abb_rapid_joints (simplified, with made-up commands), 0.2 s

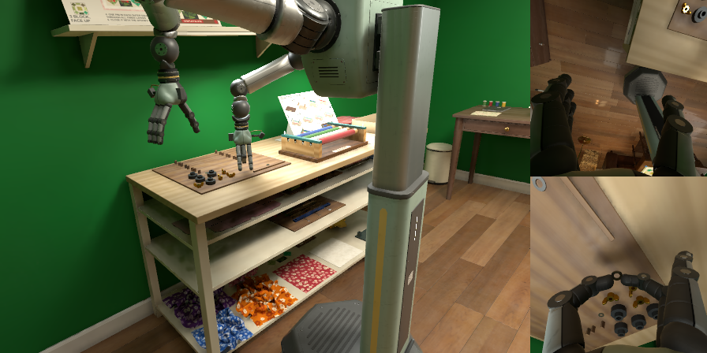R joints 78 11 -106 68 -67 -3 9, 566 -56 60, 0 3 -100, -74 67 2, 9, tips 0 -16 129, 23 87 142, 0 10 131, -23 88 141. L joints 131 66 -133 122 -79 11 -129, 427 370 292, 0 0 -100, 0 -100 0, 126, tips 0 76 145, 23 -74 147, 0 -74 147, -23 -74 147. Torso joints 848. Base. Camera -413 975 503, 60 -72 -34, -78 -63 -5
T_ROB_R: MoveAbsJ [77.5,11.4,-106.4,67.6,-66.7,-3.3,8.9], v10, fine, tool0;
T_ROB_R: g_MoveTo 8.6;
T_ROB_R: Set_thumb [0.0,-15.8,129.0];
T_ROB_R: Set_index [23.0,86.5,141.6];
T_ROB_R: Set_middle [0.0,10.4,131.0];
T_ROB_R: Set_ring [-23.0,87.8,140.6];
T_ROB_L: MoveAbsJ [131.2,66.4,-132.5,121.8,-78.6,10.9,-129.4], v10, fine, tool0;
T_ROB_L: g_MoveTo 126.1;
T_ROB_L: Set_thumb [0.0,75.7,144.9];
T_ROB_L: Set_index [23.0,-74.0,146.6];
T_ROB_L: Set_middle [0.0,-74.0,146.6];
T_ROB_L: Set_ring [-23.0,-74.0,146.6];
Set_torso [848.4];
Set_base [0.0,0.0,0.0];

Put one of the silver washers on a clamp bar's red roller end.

T_ROB_R: MoveAbsJ [78.8,21.1,-102.4,80.7,-70.6,-7.0,21.2], v300, fine, tool0;
T_ROB_R: g_MoveTo 0.0;
T_ROB_R: Set_thumb [0.0,-12.1,127.8];
T_ROB_R: Set_index [23.0,90.9,137.8];
T_ROB_R: Set_middle [0.0,4.3,127.9];
T_ROB_R: Set_ring [-23.0,86.9,141.1];
T_ROB_L: MoveAbsJ [131.2,66.3,-132.5,121.9,-78.6,10.9,-129.3], v10, fine, tool0;
Set_base [0.0,0.1,0.0];
